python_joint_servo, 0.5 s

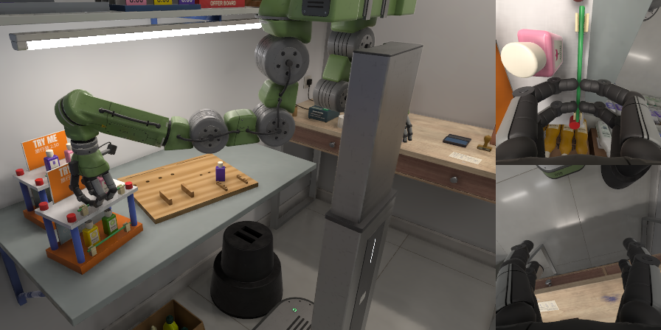R joints 100 -21 79 51 126 141 39, 10 -591 127, 0 0 -100, 97 -24 0, 126, tips 18 -74 147, 18 74 147, -18 74 147, -18 -74 147. L joints 53 5 70 36 124 143 82, 372 583 170, 0 -1 -100, -98 -20 0, 1, tips 18 9 130, 18 -8 130, -18 -9 130, -18 8 130. Torso joints 842. Base. Camera -438 958 677, 57 -70 -44, -77 -64 2
right.servo_j([1.748, -0.372, 1.380, 0.898, 2.192, 2.453, 0.687])
right.gripper.move(0.126)
right.move_thumb(0.018, -0.074, 0.147)
right.move_index(0.018, 0.074, 0.147)
right.move_middle(-0.018, 0.074, 0.147)
right.move_ring(-0.018, -0.074, 0.147)
left.servo_j([0.923, 0.085, 1.215, 0.622, 2.159, 2.499, 1.437])
left.gripper.move(0.001)
left.move_thumb(0.018, 0.009, 0.130)
left.move_index(0.018, -0.008, 0.130)
left.move_middle(-0.018, -0.009, 0.130)
left.move_ring(-0.018, 0.008, 0.130)
torso.move(0.842)
base.move(0.000, 0.000, 0.000)

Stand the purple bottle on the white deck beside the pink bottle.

left.servo_j([0.924, 0.084, 1.214, 0.622, 2.160, 2.498, 1.438])
left.gripper.move(0.014)
left.move_thumb(0.018, 0.015, 0.130)
left.move_index(0.018, -0.015, 0.130)
left.move_middle(-0.018, -0.016, 0.130)
left.move_ring(-0.018, 0.016, 0.130)
